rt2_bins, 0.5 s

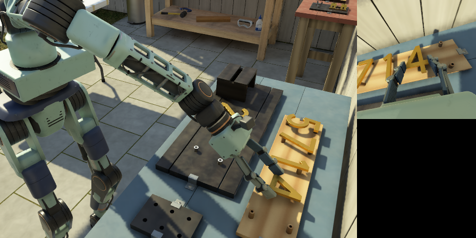R 777 149 40, 75 16 -64, 20 -98 0, 71. Base. Camera 940 -419 633, -51 62 -60, 78 63 0

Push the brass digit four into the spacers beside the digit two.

0 128 128 134 128 128 128 145 128 128 128
